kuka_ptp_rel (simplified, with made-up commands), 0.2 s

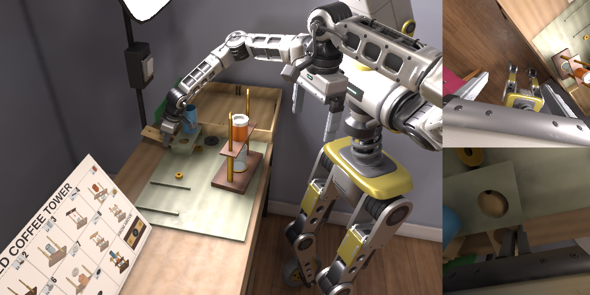R joints 78 59 -106 74 -105 53 -121, 515 -454 848, 24 -17 -96, 57 82 0, 7. L joints 138 41 -98 112 133 -99 72, 312 138 1247, 0 0 -100, 0 -100 0, 110. Torso joints 468. Base. Camera 727 667 1664, -29 -74 -60, -93 37 -1

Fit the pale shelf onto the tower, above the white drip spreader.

R: PTP_REL {A1 0.40, A2 -0.02, A3 -0.17, A4 -0.50, A5 -6.22, A6 -3.02, A7 3.55}
R: GRIP(0.0)
